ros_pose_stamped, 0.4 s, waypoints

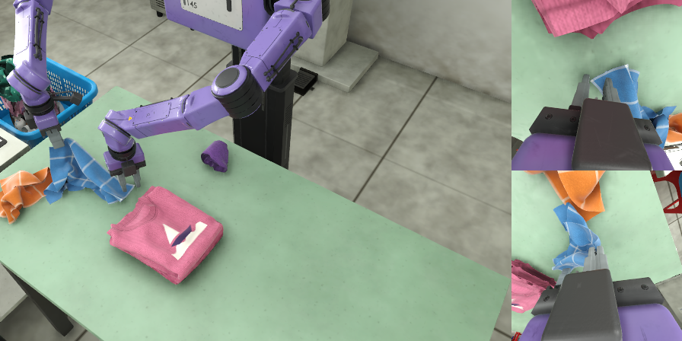R 541 -229 918, 0 0 -100, -49 -87 0, 2. L 490 -43 814, 6 -3 -100, 87 -49 7, 28. Base. Camera 984 705 1835, -54 -36 -76, -55 84 0
right_pose: {position: {x: 0.5412, y: -0.2294, z: 0.9185}, orientation: {x: -0.967, y: 0.256, z: -0.001, w: 0.002}}
right_gripper: {position: 0.0025}
left_pose: {position: {x: 0.4899, y: -0.0433, z: 0.8136}, orientation: {x: 0.863, y: 0.504, z: 0.020, w: 0.027}}
left_gripper: {position: 0.0276}
base: {forward: 0.0000, left: 0.0000, turn_left: 0.000}

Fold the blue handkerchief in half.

right_pose: {position: {x: 0.5414, y: -0.2294, z: 0.9184}, orientation: {x: -0.967, y: 0.256, z: -0.001, w: 0.002}}
right_gripper: {position: 0.0056}
left_pose: {position: {x: 0.4982, y: -0.0485, z: 0.8122}, orientation: {x: 0.863, y: 0.504, z: 0.018, w: 0.028}}
left_gripper: {position: 0.0140}
